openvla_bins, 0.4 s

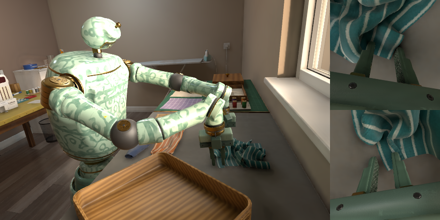R 192 185 767, 18 93 33, 97 -11 -22, 23. L 240 133 907, 9 95 29, -98 3 19, 33. Base. Camera 454, -8 -94 -33

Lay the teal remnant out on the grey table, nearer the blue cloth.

128 128 128 128 128 127 52 128 128 128 128 128 128 71 128 128 128
